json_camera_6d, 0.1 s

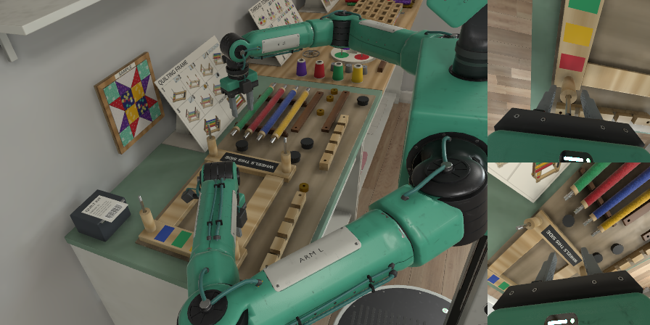R -4 -170 1300, 11 79 61, 82 -42 40, 50. L -29 196 1011, 11 78 62, 43 -60 68, 50. Base. Camera 1677, -10 -78 -61
{"right": {"position": [-0.004, -0.170, 1.300], "rotation": [-0.566, -0.457, 0.686, 0.818, -0.418, 0.396], "gripper": 0.050}, "left": {"position": [-0.029, 0.196, 1.011], "rotation": [-0.898, -0.190, 0.398, 0.427, -0.596, 0.680], "gripper": 0.050}, "base": [0.000, 0.000, 0.000]}

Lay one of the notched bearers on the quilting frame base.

{"right": {"position": [-0.004, -0.170, 1.300], "rotation": [-0.566, -0.457, 0.686, 0.818, -0.417, 0.397], "gripper": 0.050}, "left": {"position": [-0.031, 0.186, 1.003], "rotation": [-0.895, -0.198, 0.401, 0.435, -0.593, 0.678], "gripper": 0.050}, "base": [0.000, 0.000, 0.000]}
